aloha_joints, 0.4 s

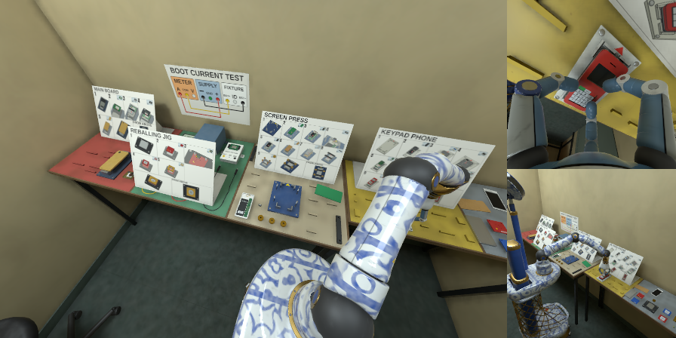R joints 18 61 -39 69 39 63 24, 518 -362 30, 0 0 -100, 12 -99 0, 38, tips 0 -29 133, 23 13 133, -23 13 132. Torso joints 529. Base. Camera 14 171 727, 62 17 -77, 27 -96 0
[0.308, 1.064, -0.685, 1.211, 0.673, 1.092, 0.414, 0.27, 0.000, -0.029, 0.133, 0.023, 0.013, 0.133, -0.023, 0.013, 0.132, 0.529, 0.000, 0.000, 0.000]

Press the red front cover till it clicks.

[0.324, 1.073, -0.658, 1.174, 0.648, 1.098, 0.166, 0.25, 0.000, -0.026, 0.133, 0.023, 0.012, 0.133, -0.023, 0.013, 0.133, 0.528, 0.000, 0.000, 0.000]
